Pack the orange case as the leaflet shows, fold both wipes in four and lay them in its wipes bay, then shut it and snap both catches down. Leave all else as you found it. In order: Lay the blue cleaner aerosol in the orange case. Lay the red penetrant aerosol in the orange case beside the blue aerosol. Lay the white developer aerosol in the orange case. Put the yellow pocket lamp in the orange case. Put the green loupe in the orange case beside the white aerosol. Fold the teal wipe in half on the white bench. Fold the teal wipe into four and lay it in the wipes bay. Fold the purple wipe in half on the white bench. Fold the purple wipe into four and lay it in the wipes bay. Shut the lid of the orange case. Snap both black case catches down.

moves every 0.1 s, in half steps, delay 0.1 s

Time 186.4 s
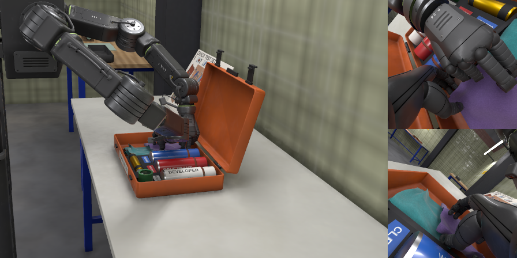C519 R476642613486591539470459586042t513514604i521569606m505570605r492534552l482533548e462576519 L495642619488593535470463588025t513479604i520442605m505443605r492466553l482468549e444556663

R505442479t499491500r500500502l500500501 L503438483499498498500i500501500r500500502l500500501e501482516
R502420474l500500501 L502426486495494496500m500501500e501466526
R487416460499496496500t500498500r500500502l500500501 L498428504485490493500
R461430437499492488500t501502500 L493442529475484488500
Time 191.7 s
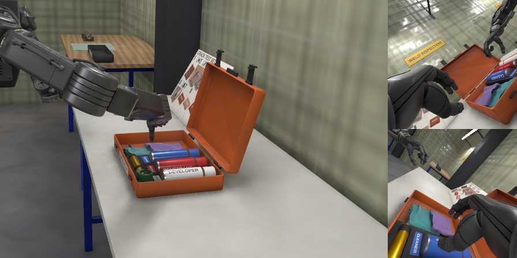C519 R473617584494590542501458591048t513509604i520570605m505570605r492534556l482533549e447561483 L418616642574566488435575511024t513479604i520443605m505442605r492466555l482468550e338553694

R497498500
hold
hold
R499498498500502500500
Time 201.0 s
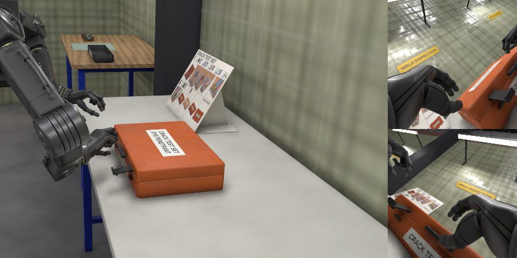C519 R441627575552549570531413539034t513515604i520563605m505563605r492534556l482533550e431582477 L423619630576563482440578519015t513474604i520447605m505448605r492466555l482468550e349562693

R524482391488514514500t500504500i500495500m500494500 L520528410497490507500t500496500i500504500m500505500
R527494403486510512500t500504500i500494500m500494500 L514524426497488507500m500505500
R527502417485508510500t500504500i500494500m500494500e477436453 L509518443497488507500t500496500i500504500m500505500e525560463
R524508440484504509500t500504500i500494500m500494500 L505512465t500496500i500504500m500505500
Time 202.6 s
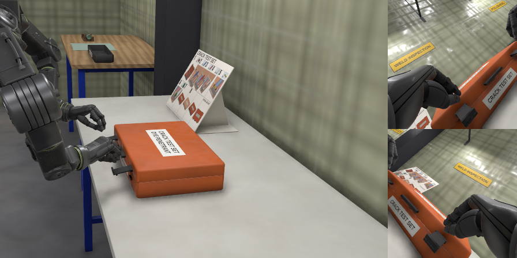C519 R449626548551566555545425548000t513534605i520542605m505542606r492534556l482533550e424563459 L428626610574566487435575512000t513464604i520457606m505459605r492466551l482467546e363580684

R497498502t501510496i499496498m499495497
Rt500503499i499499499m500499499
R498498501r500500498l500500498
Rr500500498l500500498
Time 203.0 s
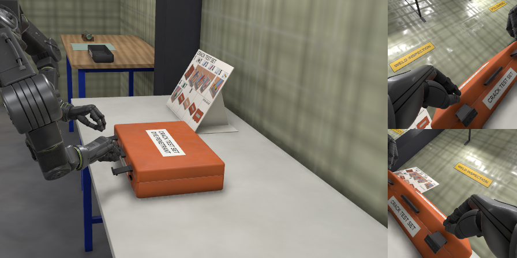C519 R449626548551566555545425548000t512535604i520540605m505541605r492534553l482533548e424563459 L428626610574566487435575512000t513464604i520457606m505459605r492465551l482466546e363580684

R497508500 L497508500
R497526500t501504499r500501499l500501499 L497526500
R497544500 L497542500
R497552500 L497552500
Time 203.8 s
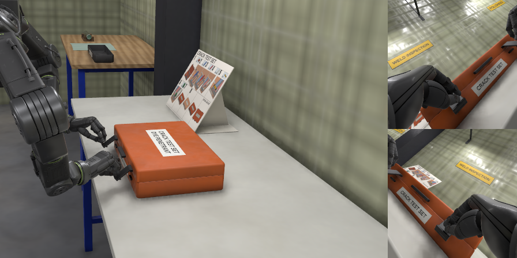C519 R449638548551565555545424548000t512534604i519540605m505541605r492535551l482534546e426570464 L429638610574566486436575512000t513464604i520457606m505459605r492465551l482466546e364585680

R523534508 L523534508
R526524509 L526526509e520506491
R520516508 L520516508
hold
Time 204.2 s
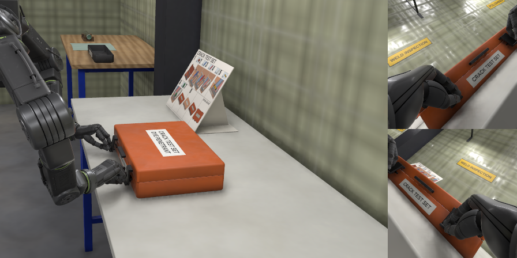C519 R454644550551566555545425548000t512534604i520539605m505541604r492535551l482534546e428575468 L433644612574566486435575512000t513464604i520457606m505459605r492465551l482466546e367587677

R504502502 L504502502
Ri500499499m500497500 Lm500504499
hold
hold
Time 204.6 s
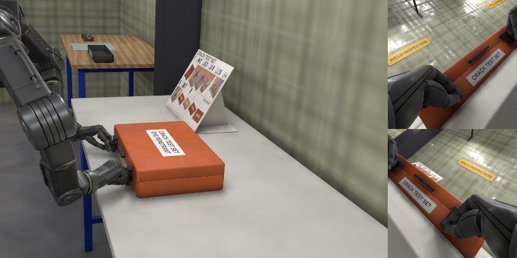C519 R454644550552565555545424548000t512533604i520539604m505540605r492535551l482534546e428575468 L434644612574566487435575512000t513465604i520457606m505459606r492465551l482466546e367587677

R481494494i500501500m500499500e499492496 L479494495m500503499
R462484485t500497499i502508502m500506501r500500501l500500501 L460484491t500504500i500495500m500495500r500500501l500500501
R451460476t500484501i503521504m501519502r500499502 L444458493t500517501i501482501m500485501r500501503l501501502e455490519
R453434467500500500500t500475500i503530502m501528501r500499504l501498503 L441434500t500525501i501472501m501472500r500502503l500501503e443478530
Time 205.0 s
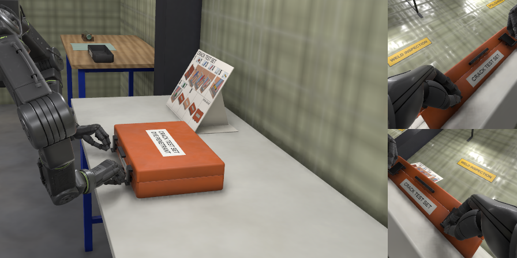C519 R451643548551566555545425548000t512532604i520540605m505542605r492535551l482534546e428574467 L430643611574566487435575512000t513466604i520456605m505458605r492465551l482466546e366587678

R464416462t500477500i500528500m500521499r500499504l500498503 L449414511t500524500i500477500m500476500r500501503e443462540
R475406461i499517497m499515498r500500502 L458408520m500483499e451448542
R486410463i498508498m499507499r500500501 L469412522l500500501
R490418468l500500501 L473420521r500500501
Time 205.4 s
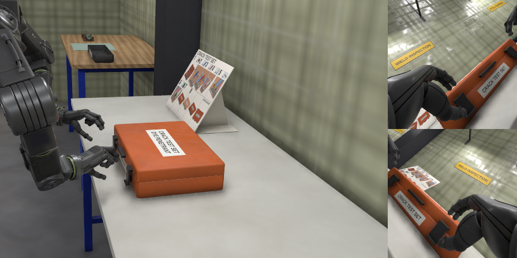C519 R445629542551566554545425549048t512508604i521569606m505568605r492534555l482532549e423564459 L422629613574566487435575512048t513491605i520430606m505431606r492467554l482467549e357581684

R492432474t501500500i499501500 L478432518
R492444479 L480444514499500498500l500500501
R495464486t500501500 L487464509
hold
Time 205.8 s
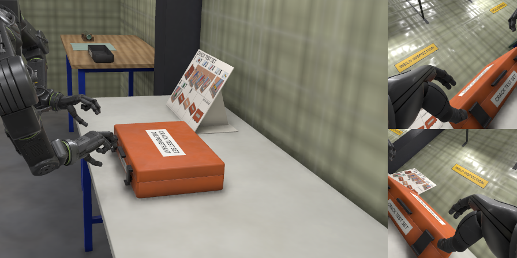C519 R444618538551566555545425548050t513508604i520571606m505570605r492534555l482532550e416553452 L418618616574566487435575512050t513493605i520430606m505429605r492467555l482467550e351573689

hold
hold
hold
hold
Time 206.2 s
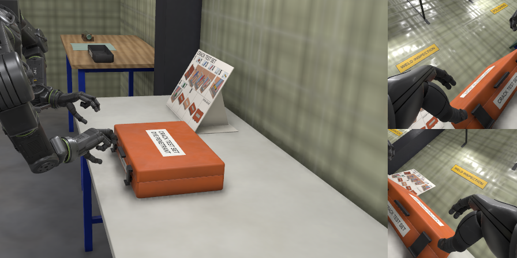C519 R445617537551566555545425548050t512508604i520571606m505570605r492534555l482532550e414551450 L418617616574566487435575512051t513493605i520430606m505429605r492467555l482467550e349572689

hold
hold
hold
hold
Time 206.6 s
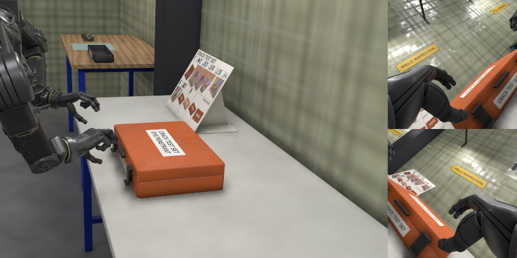C519 R444617537551566555545425548050t512508604i520571606m505570605r492534555l482532550e414551451 L418617616574566487435575512051t513493605i520430606m505429605r492467555l482467550e349572689

hold
hold
hold
hold
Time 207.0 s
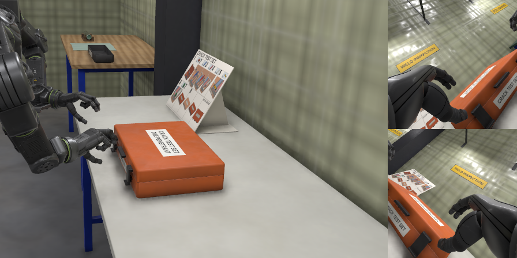C519 R444617537551566555545425548050t512508604i520571606m505570605r492534555l482532550e414551451 L418617616574566487435575512051t513493605i520430606m505429605r492467555l482467550e349572689

done
